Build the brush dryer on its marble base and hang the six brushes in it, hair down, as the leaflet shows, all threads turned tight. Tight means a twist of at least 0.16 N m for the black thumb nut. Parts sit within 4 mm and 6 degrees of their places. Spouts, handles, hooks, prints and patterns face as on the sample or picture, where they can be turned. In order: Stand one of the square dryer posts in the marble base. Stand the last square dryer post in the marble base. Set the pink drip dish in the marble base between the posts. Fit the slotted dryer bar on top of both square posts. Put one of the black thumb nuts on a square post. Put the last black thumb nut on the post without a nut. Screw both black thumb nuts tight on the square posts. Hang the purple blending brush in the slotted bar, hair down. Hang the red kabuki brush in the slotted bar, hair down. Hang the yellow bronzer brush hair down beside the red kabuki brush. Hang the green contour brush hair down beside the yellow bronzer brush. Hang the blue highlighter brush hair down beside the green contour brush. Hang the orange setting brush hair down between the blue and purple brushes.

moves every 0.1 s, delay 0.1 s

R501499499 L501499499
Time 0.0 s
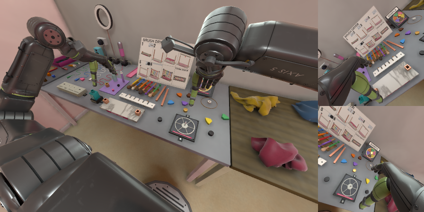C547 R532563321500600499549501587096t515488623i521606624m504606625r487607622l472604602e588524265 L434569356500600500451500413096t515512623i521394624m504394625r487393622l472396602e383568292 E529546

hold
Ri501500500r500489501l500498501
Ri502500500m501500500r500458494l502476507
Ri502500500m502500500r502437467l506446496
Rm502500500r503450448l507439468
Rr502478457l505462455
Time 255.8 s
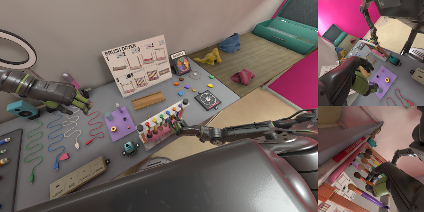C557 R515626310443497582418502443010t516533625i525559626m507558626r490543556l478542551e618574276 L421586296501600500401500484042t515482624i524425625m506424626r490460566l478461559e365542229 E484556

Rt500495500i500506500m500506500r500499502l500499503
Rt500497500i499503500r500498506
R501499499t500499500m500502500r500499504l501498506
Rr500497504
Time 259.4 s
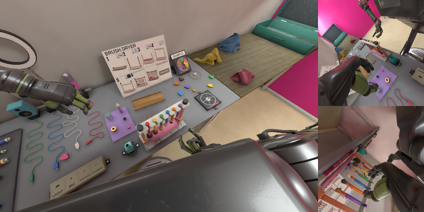C557 R529622287443497582418503443045t515517625i524576626m507577626r490540566l479539559e624562270 L421586296501600500401500484042t515482624i524425625m506424626r490460566l478461559e365542229 E484556

hold
hold
hold
hold
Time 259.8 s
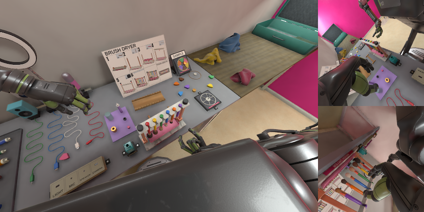C557 R529622287443497582418503443045t515517625i524576626m507577626r490540566l479539559e624562270 L421586296501600500401500484042t515482624i524425625m506424626r490460566l478461559e365542229 E484556

done
